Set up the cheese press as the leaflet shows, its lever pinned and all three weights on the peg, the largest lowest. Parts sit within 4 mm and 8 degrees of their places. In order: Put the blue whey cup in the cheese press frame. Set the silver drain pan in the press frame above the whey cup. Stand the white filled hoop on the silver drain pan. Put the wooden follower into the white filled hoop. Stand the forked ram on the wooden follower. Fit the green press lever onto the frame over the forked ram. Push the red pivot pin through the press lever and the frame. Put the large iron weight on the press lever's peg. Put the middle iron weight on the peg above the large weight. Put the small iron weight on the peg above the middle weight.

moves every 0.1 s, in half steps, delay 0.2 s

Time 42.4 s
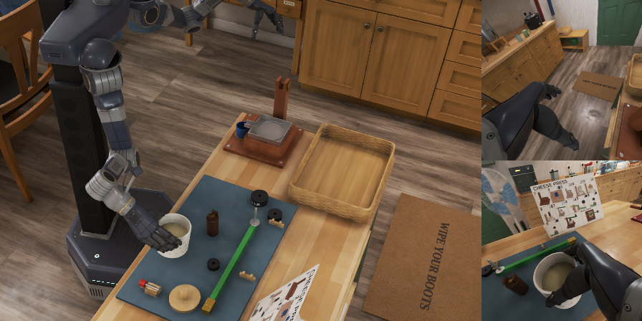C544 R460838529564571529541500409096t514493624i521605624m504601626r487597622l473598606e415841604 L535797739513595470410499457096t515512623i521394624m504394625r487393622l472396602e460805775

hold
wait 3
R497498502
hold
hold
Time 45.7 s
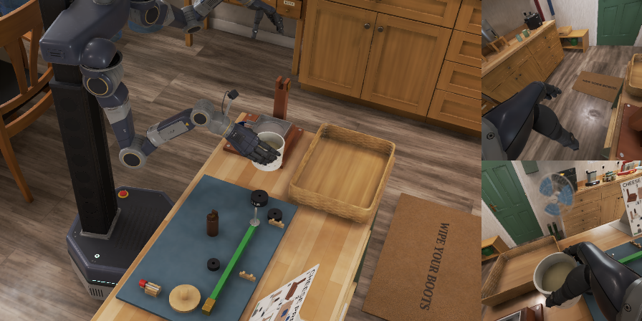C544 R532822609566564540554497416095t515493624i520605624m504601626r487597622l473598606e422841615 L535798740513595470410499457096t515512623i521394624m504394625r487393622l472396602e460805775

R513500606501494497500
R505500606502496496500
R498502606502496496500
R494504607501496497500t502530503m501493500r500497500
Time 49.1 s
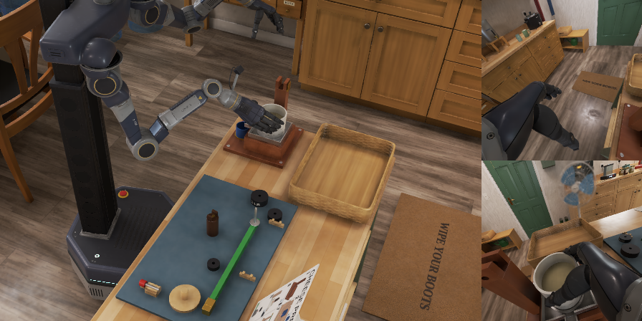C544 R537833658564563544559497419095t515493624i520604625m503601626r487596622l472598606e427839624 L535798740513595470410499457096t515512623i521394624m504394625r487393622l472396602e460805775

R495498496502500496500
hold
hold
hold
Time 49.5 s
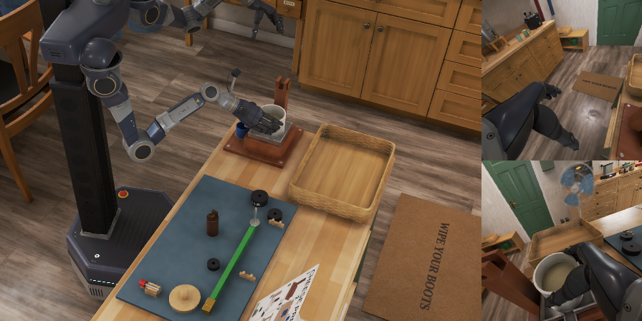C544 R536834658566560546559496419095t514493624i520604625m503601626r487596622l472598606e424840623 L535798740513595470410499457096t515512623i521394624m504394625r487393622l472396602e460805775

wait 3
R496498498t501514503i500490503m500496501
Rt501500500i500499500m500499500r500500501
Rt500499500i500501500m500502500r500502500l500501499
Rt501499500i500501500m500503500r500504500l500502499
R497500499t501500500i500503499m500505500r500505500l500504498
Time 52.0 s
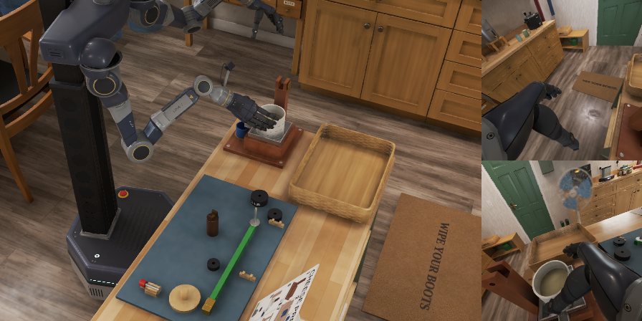C544 R530823654566560546559497419096t515483621i521610622m504610623r488611619l471608600e423841622 L535798740513595470410499457096t515512623i521394624m504394625r487393622l472396602e460805775

hold
hold
hold
hold
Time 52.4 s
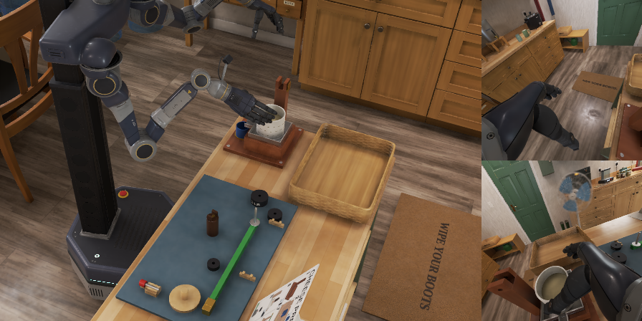C544 R529818653566560546559497419096t515483621i521610622m504610623r488611619l471608600e426840623 L535798740513595470410499457096t515512623i521394624m504394625r487393622l472396602e460805775

hold
Rt500501500
Rt500501501i501499501r500491502l500499501
Rt500502502i502497502m501499501r500459498l501482507
Rt500504502i502496502m502497502r501434472l506445499
Rr502445451l508435471
Rr502474452l505457454
Rr501495478l501488465
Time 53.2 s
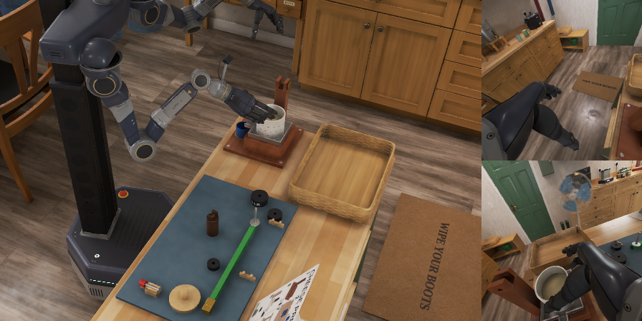C544 R529818653566560546559497419096t515485622i523607624m505609624r488566614l474582607e426840623 L535798740513595470410499457096t515512623i521394624m504394625r487393622l472396602e460805775

Rm500499500l500499487
Rr500500498l501500498
R500500483500502500500t500513501i501492501m500491500r500501496l501500497
R505504455498504501500t500517501i501488501m500488500
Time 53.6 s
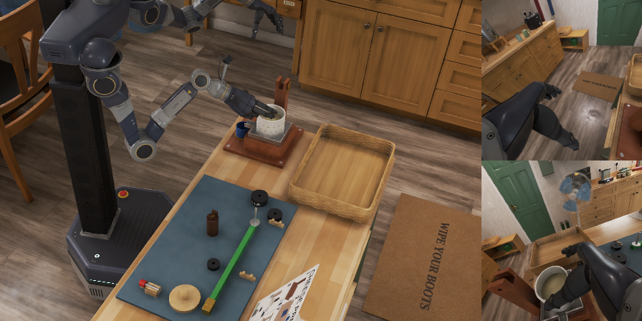C544 R529818653566560546559497419096t515488623i523606624m506607625r490540570l478539563e426840623 L535798740513595470410499457096t515512623i521394624m504394625r487393622l472396602e460805775

R512510426499504503500t500515501i500487501m500488500
R515514407499506506500t499513500i500489500m500488500
R516514397496508505500t499514500i500489500m500488500
R512516394496508505500t500513500i500490500m500488500e500500478
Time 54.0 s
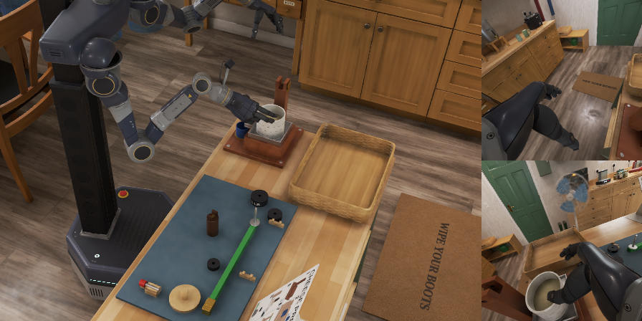C544 R531819644566561544557497418076t516504624i524594626m506595625r490540566l479539560e425840621 L535798740513595470410499457096t515512623i521394624m504394625r487393622l472396602e460805775

R506516393498508504500t500504500i500489500m500488500
R501514392498508504500t500502500i500495500m500495500
R498514392498508504500t500502500i500495500m500495500
R496512393498508504500i500498500m500498500
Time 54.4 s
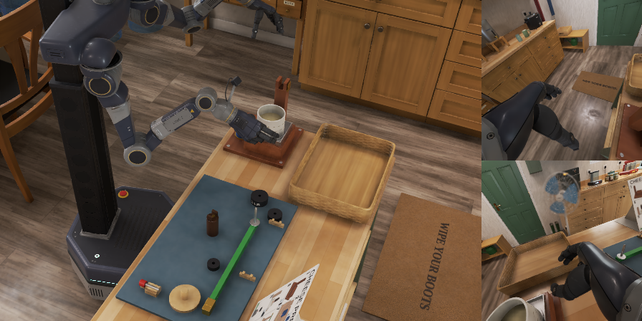C544 R534823621566564539553497415048t515517624i524580626m506580625r490540566l479539560e424840617 L535798740513595470410499457096t515512623i521394624m504394625r487393622l472396602e460805775

R492512394499508506500t501512498i499493499m500493498r500500498l500500498
R486514393499508506500t500503500i500497500m500498500r500499500l500500499
R480514394498508504500t500498500i501500500r500500501
R476512395498508504500i500502500m500502501r500500501l500500501
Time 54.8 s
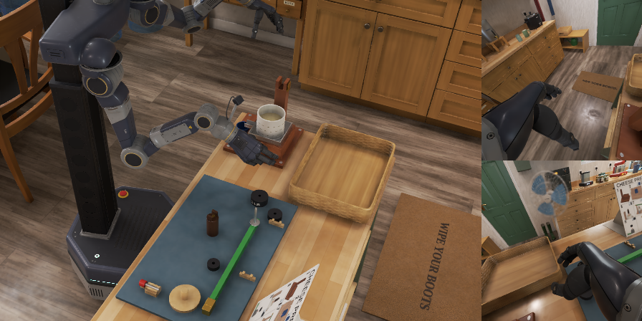C544 R533826597566567534548498412038t515521624i523574625m506574625r490540566l479539559e424840614 L535798740513595470410499457096t515512623i521394624m504394625r487393622l472396602e460805775

R473512395498508504500i500501500
R471514396498508504500
R465514397498508504500
R460512401498506504500
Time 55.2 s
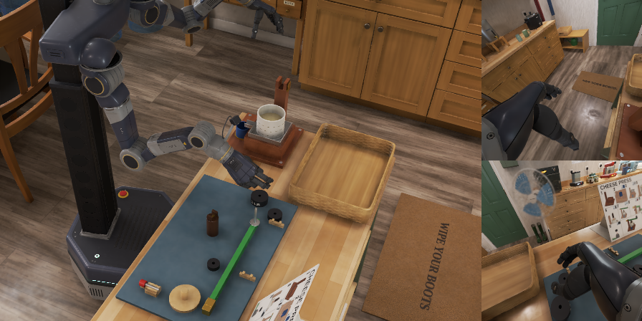C544 R528829574565570530543499410039t515520624i524574625m506574625r490540566l479539559e425840611 L535798740513595470410499457096t515512623i521394624m504394625r487393622l472396602e460805775

R456512402499506506500
R452512402499508506500
R449512406498508504500
R449512406498508504500
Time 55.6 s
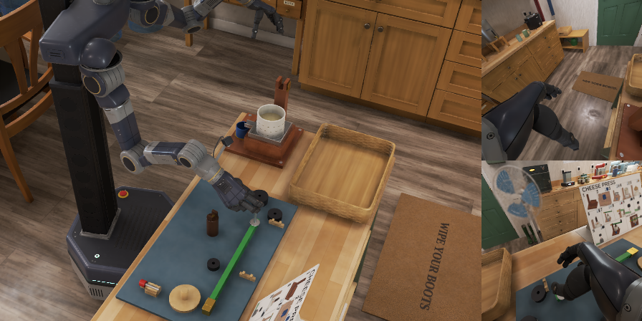C544 R520832551564573526538499408040t515519624i524574625m506574625r490540566l478539560e427838606 L535798740513595470410499457096t515512623i521394624m504394625r487393622l472396602e460805775

R445514407499508506500
R438512411499506506500
R433512415498506504500
R430512417498506504500
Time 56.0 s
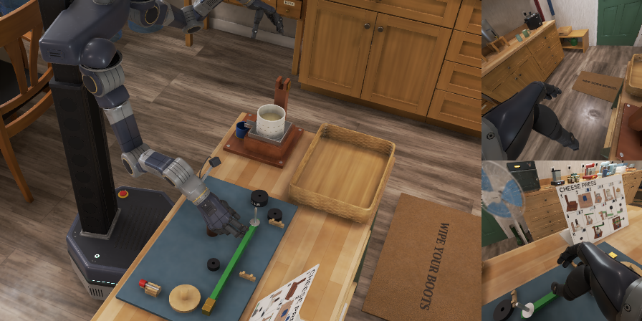C544 R509836530562575522533499406040t515519624i524574625m506574625r490540566l478539560e428837600 L535798739513595470410499457096t515512623i521394624m504394625r487393622l472396602e460805775

R430512420498508504500
R428514421499508506500
R426514422499506506500
R421514425499506506500
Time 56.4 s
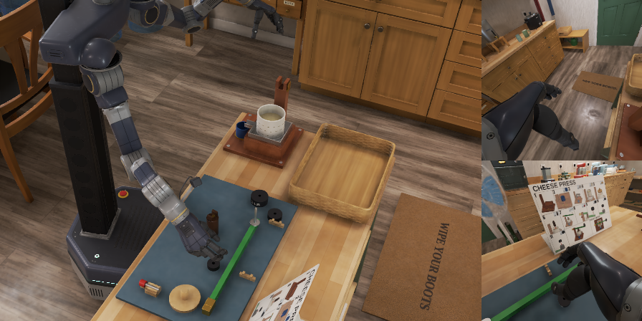C544 R494839512561577518529499404040t515519624i524574625m506574625r490540566l478539560e427834592 L535798739513595470410499457096t515512623i521394624m504394625r487393622l472396602e460805775

R418514431498508504500e481488462
R418512435498508504500
R432518447499506503500
R459526465499504503500
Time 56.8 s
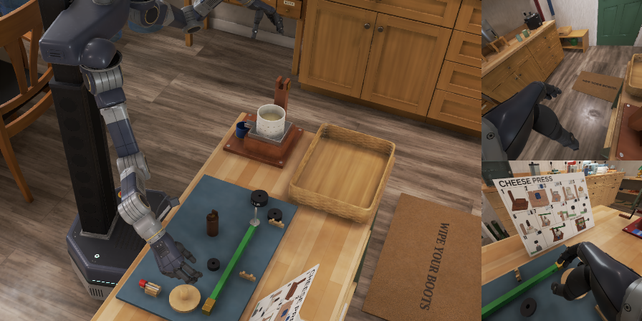C544 R477842495559580515524500403040t515519624i524574625m506574625r490540566l478539560e425831584 L535798739513595470410499457096t515512623i521394624m504394625r487393622l472396602e460805775

R481526484
R494512495
hold
hold
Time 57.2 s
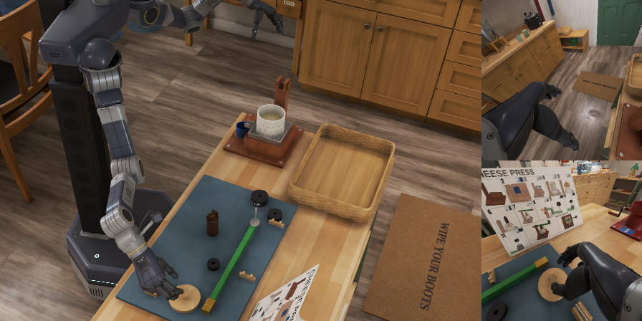C544 R467847487558581513522500402040t515519624i524574625m506574625r490540566l478539560e423829579 L535797739513595470410499457096t515512623i521394624m504394625r487393622l472396602e460805775

hold
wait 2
R499498503
R501500504
hold
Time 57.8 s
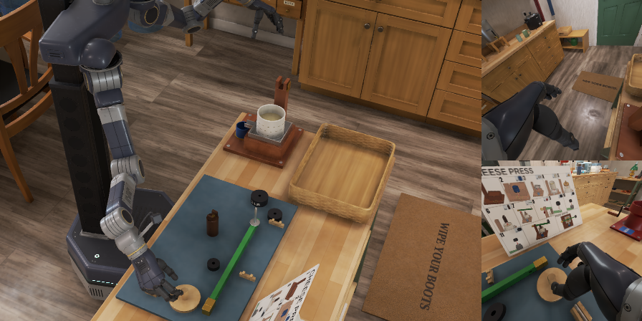C544 R466848486557581513521500402040t515519624i524574625m506574625r490540566l478539560e422829579 L535797739513595470410499457096t515512623i521394624m504394625r487393622l472396602e460805775

hold
hold
R506512505
R513526508
R516532509500502500500
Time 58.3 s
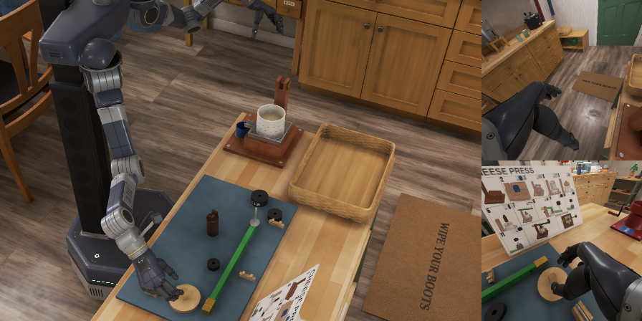C544 R467848487558581512521500402040t515519624i524574625m506574625r490540566l478539560e422829580 L535797739513595470410499457096t515512623i521394624m504394625r487393622l472396602e460805775

R513530505
R511526505
R508520504
R504512502
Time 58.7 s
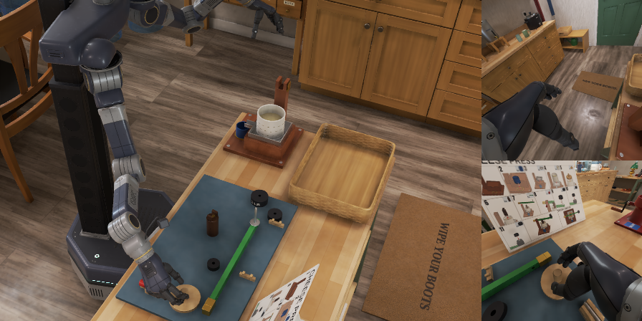C544 R470855488557581512520500402040t515519624i524574625m506574625r490540566l478539560e423831582 L535798739513595470410499457096t515512623i521394624m504394625r487393622l472396602e460805775

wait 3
R498498501
hold
hold
Rt500505500i500495500m500495500
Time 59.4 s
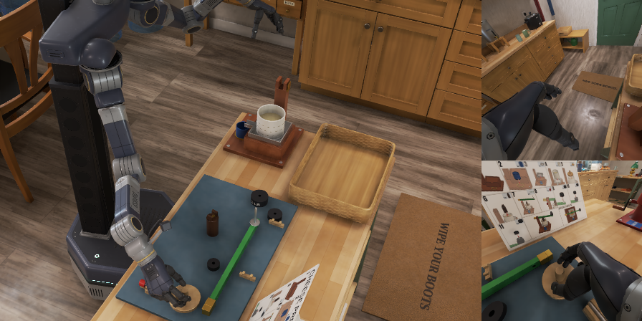C544 R472857489558581512520500402040t515519624i524574625m506574625r490540566l478539560e423831583 L535798739513595470410499457096t515512623i521394624m504394625r487393622l472396602e460805775

hold
Ri500495500m500495500
Rt500504500i500495500m500495500
Ri500495500m500495500
Rt500503500i500495500m500495500
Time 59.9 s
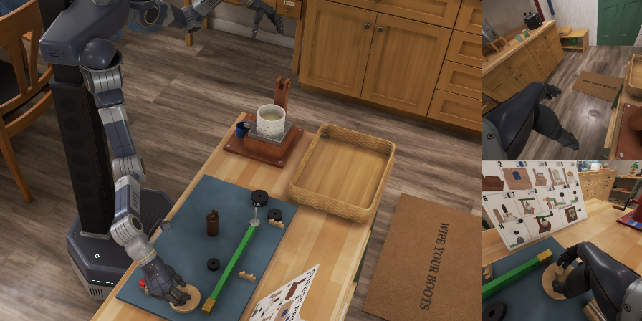C544 R472857489558581512520500402030t515524624i524569625m506569625r490540566l478539560e423831583 L535798739513595470410499457096t515512623i521394624m504394625r487393622l472396602e460805775

Rt500504500i500495500m500495500
Rt500504500i500495500m500495500
Rt500504500i500494500m500495500
Rt500499500i500494500m500500499
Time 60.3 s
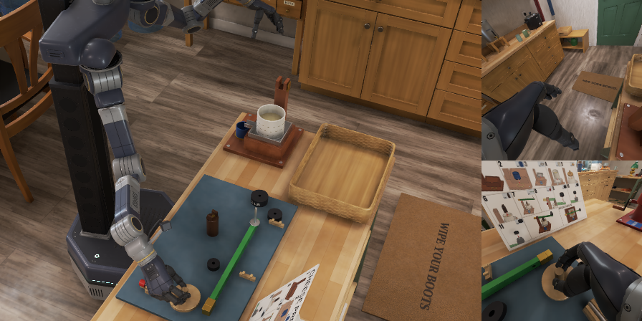C544 R472857489558581512520500402019t515528624i524562626m506563626r490540566l478539560e423831583 L535797739513595470410499457096t515512623i521394624m504394625r487393622l472396602e460805775

Rt500507498i499497499m500497498r500500499
Rt501515496i499495497m500494497r500500497l501500497
Rt501518495i498494497m500493497
Rt501513497i499495498m500494498r500500497
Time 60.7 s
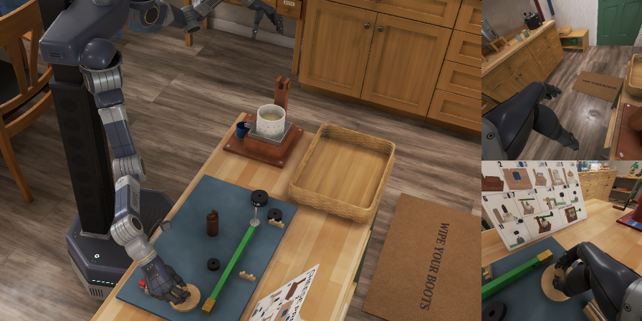C544 R472857489558581512520500402017t515528624i524559626m506561625r490540566l479539559e423831583 L535798739513595470410499457096t515512623i521394624m504394625r487393622l472396602e460805775

R498498501i499494498r500500497l501500498
Rt501513496l501500498
R498496501m500493498r500500497l500500498
R498494501t501514496r500500497l500500498
R498480501m499493497l500500498
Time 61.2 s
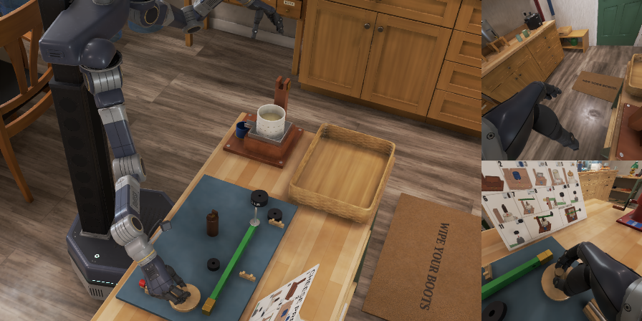C544 R472857489557581512520500402015t515530624i524560625m506561625r490540561l479539555e423831583 L535797739513595470410499457096t515512623i521394624m504394625r487393622l472396602e460805775

R498458501i498493498m499492497r500501498l500501498
R500444500t502514496r500501498l500501498
R500444500t502515496
R498460501t502517495i499492497m500492496r500501499l500501499
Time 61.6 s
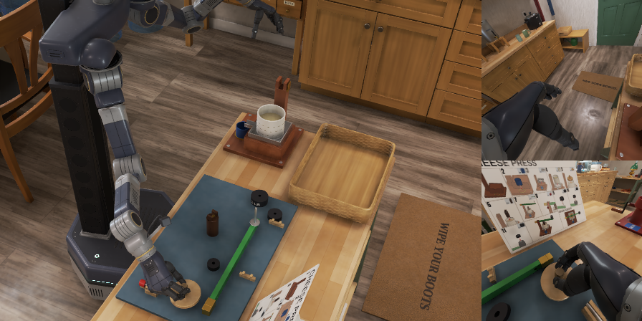C544 R472852489558581512520500402015t515530624i524560625m506561625r490540558l479540553e423831582 L535797739513595470410499457096t515512623i521394624m504394625r487393622l472396602e460805775

Ri499491497m500491496
R498494501r499501499l500501499
Rr499501499
hold
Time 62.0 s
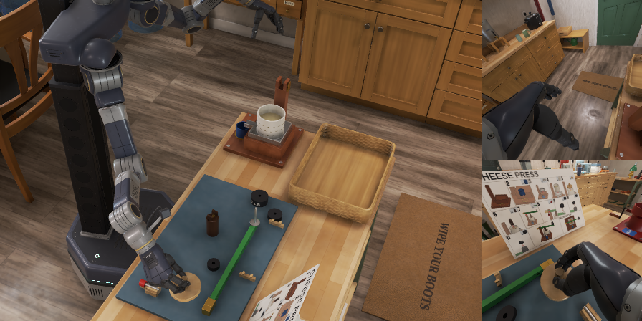C544 R472845489557581512520500402015t516530624i524559625m506560625r490541557l478541551e424829581 L535798739513595470410499457096t515512623i521394624m504394625r487393622l472396602e460805775

hold
R520484515
R545470530
R564458543498500501500
R574452551
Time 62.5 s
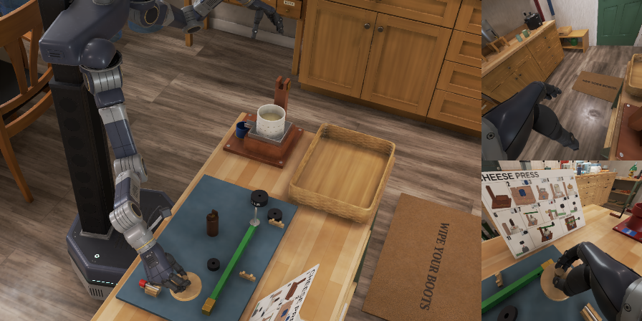C544 R473844490558581512520500402015t516530624i524559625m506560625r490542556l478542551e425829581 L535797739513595470410499457096t515512623i521394624m504394625r487393622l472396602e460805775

R580456559
R579464565501498502500
R578474570
R576482574498500501500
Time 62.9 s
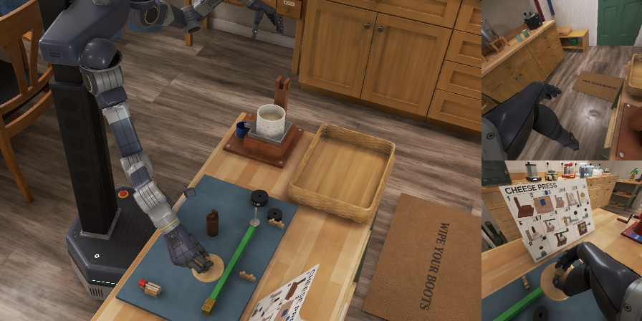C544 R490835500557581511520500402015t516530624i524559625m506560625r490542556l478542551e430830585 L535798739513595470410499457096t515512623i521394624m504394625r487393622l472396602e460805775

R574488578t500517494i498492497r500501500
R575488580
R570486583
R564486585
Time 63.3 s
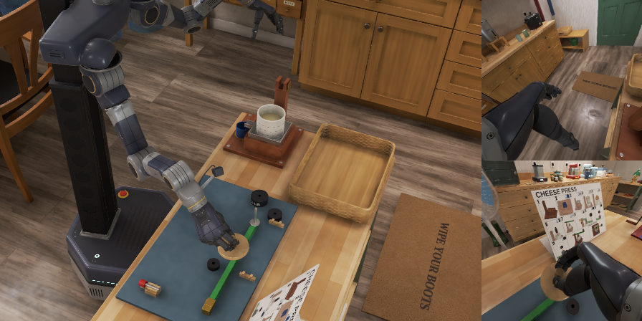C544 R507831516556582511521499402015t516530624i524559625m506560625r490542556l478542551e435831591 L535798739513595470410499457096t515512623i521394624m504394625r487393622l472396602e460805775

R559486588
R554486592498500501500
R551486594
R549484595
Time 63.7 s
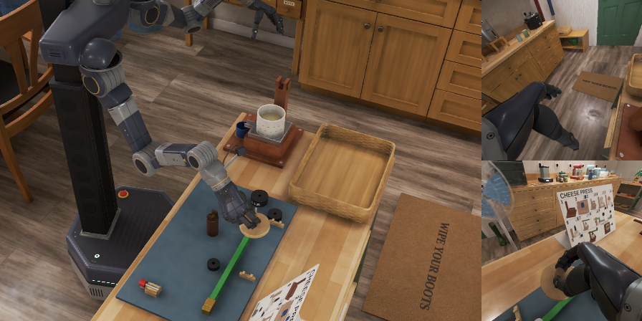C544 R522828535556582511520499402015t515530624i523559625m506560625r490543556l478542551e439831598 L535798739513595470410499457096t515512623i521394624m504394625r487393622l472396602e460805775

R546484597501498502500e518494519
R541486598
R534486598
R530486603498500501500
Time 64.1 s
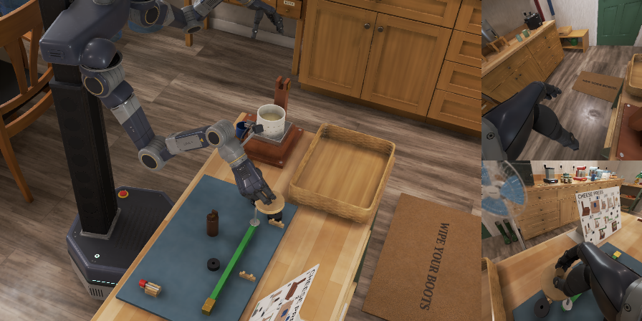C544 R533825556555583511521499402015t515530624i523559625m506560625r490543556l478542551e442831603 L535798740513595470410499457096t515512623i521394624m504394625r487393622l472396602e460805775

R526484604
R524486605
R519486604501500502500
R513486606
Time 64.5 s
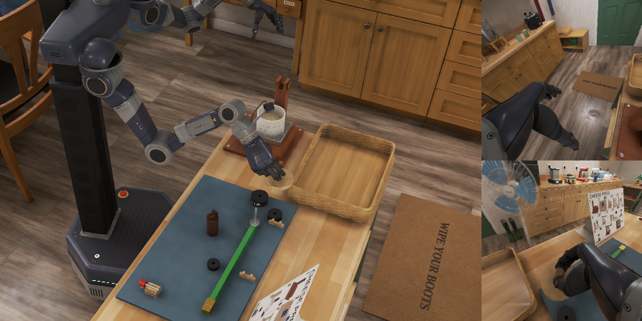C544 R541822579554583510521498402015t515530624i523559625m506560625r490543556l478542551e446830610 L535798740513595470410499457096t515512623i521394624m504394625r487393622l472396602e460805775

R507484605
R503486605498500501500
R499486608
R496484607501498502500
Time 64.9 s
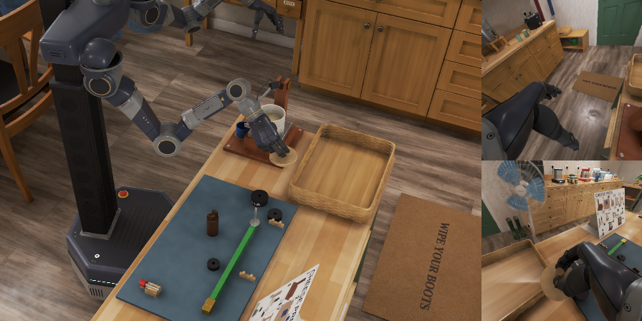C544 R545819602554584510520499402015t515530624i523559625m506560625r490543556l478542551e450827618 L535798740513595470410499457096t515512623i521394624m504394625r487393622l472396602e460805775

R491486606501498502500
R484488603e515480539
R477488604498500501500e512480538
R474488603
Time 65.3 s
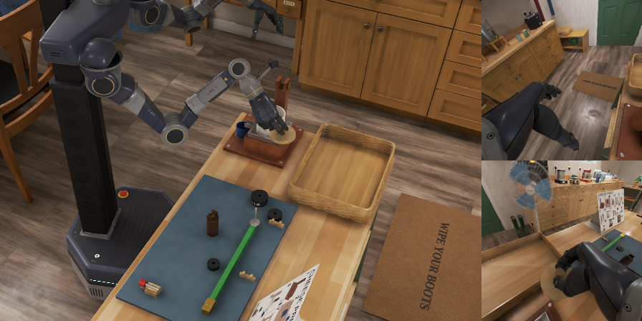C544 R544816626553584510521498402015t515530624i523559625m506560625r490543556l478542551e454824627 L535798740513595470410499457096t515512623i521394624m504394625r487393622l472396602e460805775

R473490601501500502500
R473496594
R481514567
R489530537
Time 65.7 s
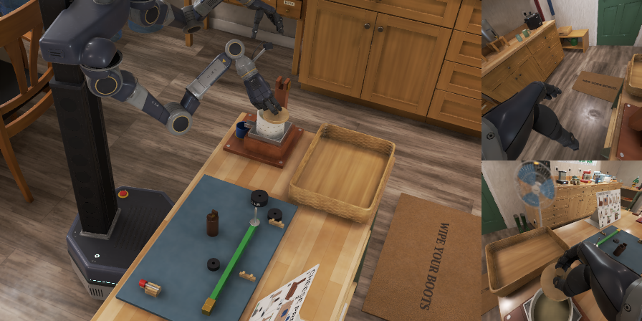C544 R540814649552585509520498402015t515530624i523559625m506560625r490543556l478542551e456820636 L535798740513595470410499457096t515512623i521394624m504394625r487393622l472396602e459805775

R494524512
hold
hold
R499498498
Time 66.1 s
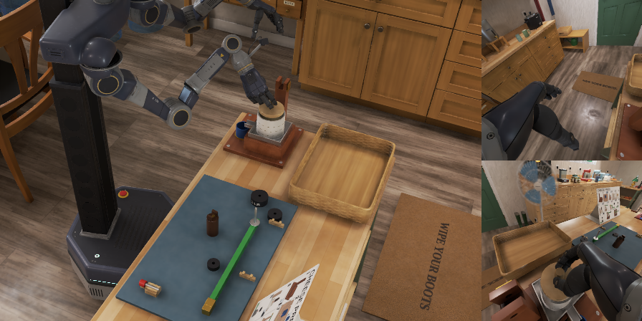C544 R537819660552585509520498402015t515530624i523559625m506560625r490543556l478542551e454820641 L535798740513595470410499457096t515512623i521394624m504394625r487393622l472396602e460805775

hold
hold
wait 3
R495498496
hold
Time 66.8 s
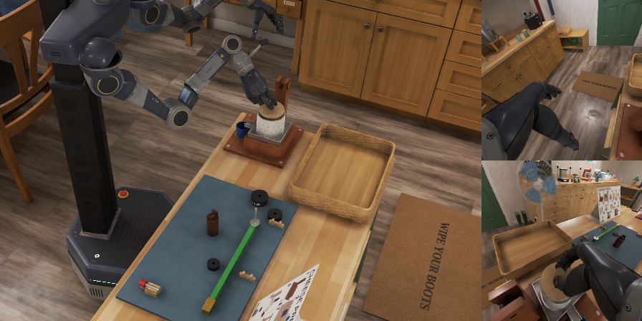C544 R537819660552585509521498402015t515530624i523559625m506560625r490543556l478542551e454820641 L535798740513595470410499457096t515512623i521394624m504394625r487393622l472396602e460805775

hold
hold
R499502496498500501500
R499506496
R499506496
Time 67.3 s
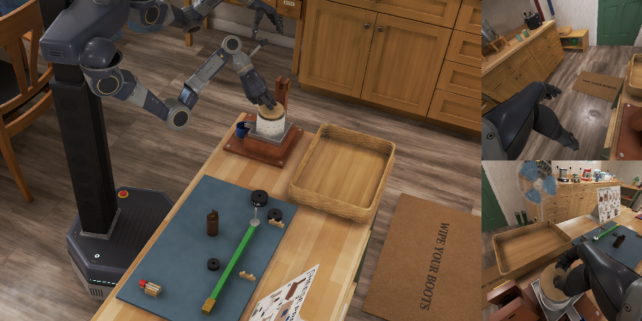C544 R537819659552585509521498402015t515530624i523559625m506560625r490543556l478542551e454820640 L535798740513595470410499457096t515512623i521394624m504394625r487393622l472396602e460805775

R498506497
R496506498
R497508499
R499520498
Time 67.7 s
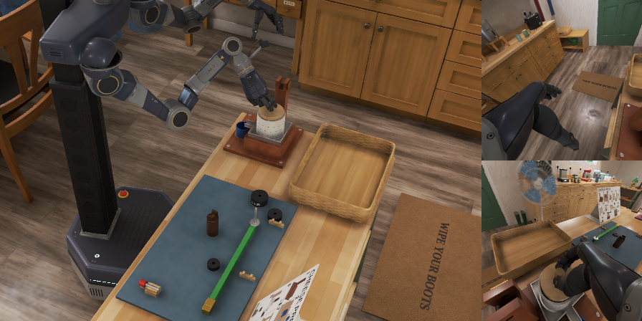C544 R537821659552585509521497402015t515530624i523559625m506560625r490543556l478542551e453820640 L535798740513595470410499457096t515512623i521394624m504394625r487393622l472396602e460805775

R498534497
R495542496
R496536498
R497518499500500500500
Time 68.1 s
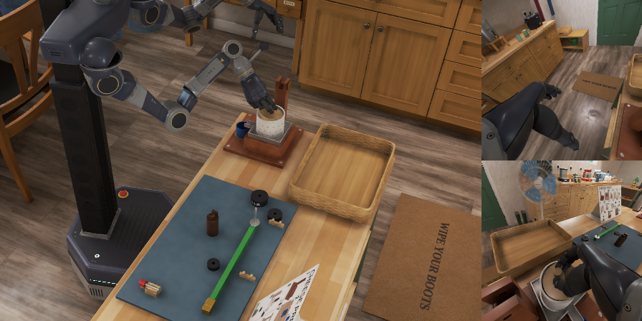C544 R538825659552585509521497402015t515530624i523560625m506560625r490543556l478542551e452822639 L535798740513595470410499457096t515512623i521394624m504394625r487393622l472396602e460805775

hold
hold
hold
hold
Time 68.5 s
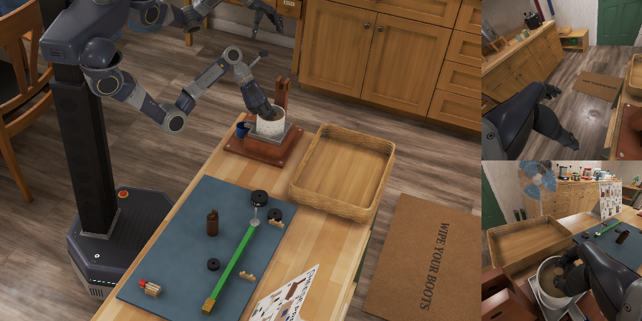C544 R537830659552585509521497402015t515530624i523560625m506560625r490543556l478542551e450824639 L535798740513595470410499457096t515512623i521394624m504394625r487393622l472396602e460805775

Rt501509498i500496499m500496498
Rt500501500i500499500m500499500
Rt500498500i500501500m500502500
Rt500497500i499503500m500503500
Rt500497500i499504500m500504500
Rt500497500
R498498497t500499500i500504500m500504500r500498502l500499501
Rm500504500r500498506l501498506
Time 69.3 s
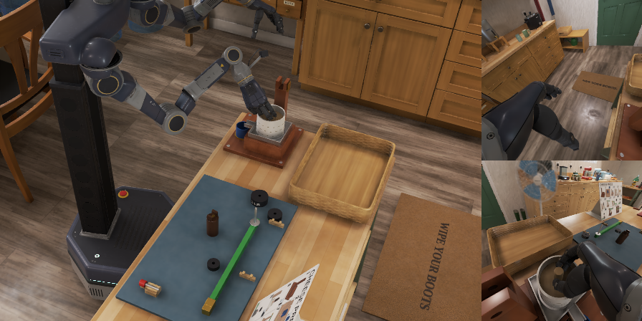C544 R537830659551585509521497402023t515526624i523564626m506564625r490543556l478542551e450824639 L535798740513595470410499457096t515512623i521394624m504394625r487393622l472396602e460805775

Rr500500505l500499504
Rr500500503l500499503
Rr500500502l500500502
Rr500500502
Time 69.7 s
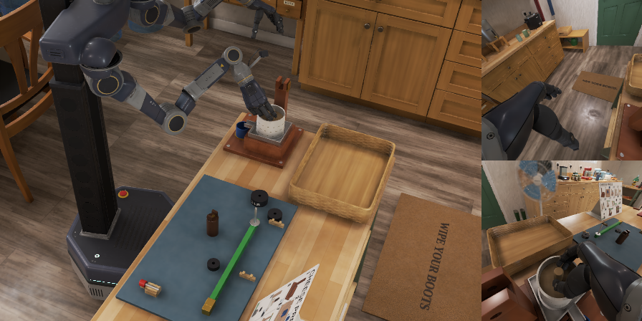C544 R537830659551585509521497402027t515526624i523567626m506568625r490541561l478540555e450824639 L535798740513595470410499457096t515512623i521394624m504394625r487393622l472396602e460805775

Rr500500502l501500502
R495484496t500491500i501509499m500509500r500500502
R489458491500502500500t500486500i501515499m500514500r500500502l500500502
R483450465501508497500i500513500l500500502
R478464433501514497500r500499501
R473482409502518496500m500502500r500499501
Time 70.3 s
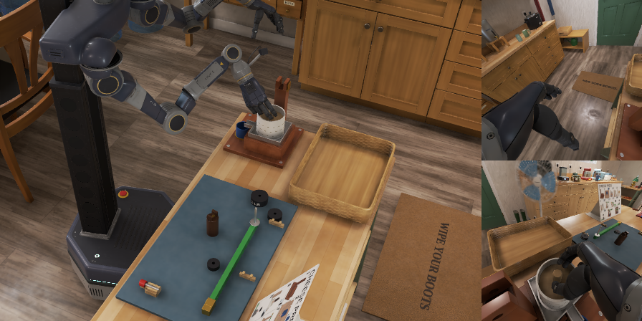C544 R537826658551585508520497402042t515518624i524576625m506576625r490541564l478540558e451823639 L535798740513595470410499457096t515512623i521394624m504394625r487393622l472396602e460805775

R472492400501520494500
R469502400500522493500
R466506402500522493500
R463510401501522494500
